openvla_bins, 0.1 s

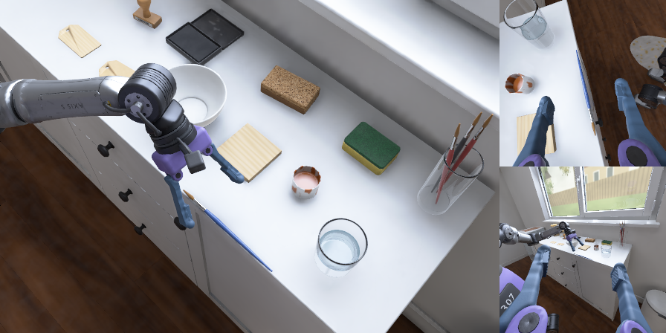R -55 400 369, 10 -82 56, 92 30 27, 100. L -64 52 833, 41 76 50, -69 62 -38, 100. Camera 1638, 2 -50 -87

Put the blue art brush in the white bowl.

128 128 128 128 128 128 255 129 129 129 129 127 128 153
